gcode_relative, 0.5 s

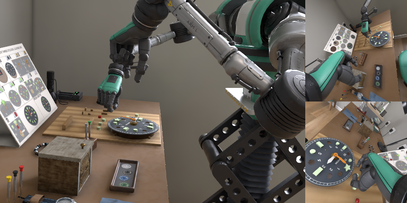R 470 -153 846, 0 0 -100, 24 97 0, 12, tips 17 28 107, 17 66 108, 6 43 74, -10 40 66, -21 39 60. L 401 230 1062, 0 0 -100, -57 82 0, 17, tips 15 -24 124, 15 -69 126, 7 -43 74, -10 -40 66, -21 -39 60. Base. Camera 386 1011 1206, -5 -97 -26, -99 3 10

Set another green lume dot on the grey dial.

T1 G91 G1 X32.4 Y-37.4 Z-41.3 A0.8 B-0.3 C-20.2 S12.1
T2 G91 G1 X0.0 Y0.0 Z0.0 A0.0 B0.0 C0.0 S17.6
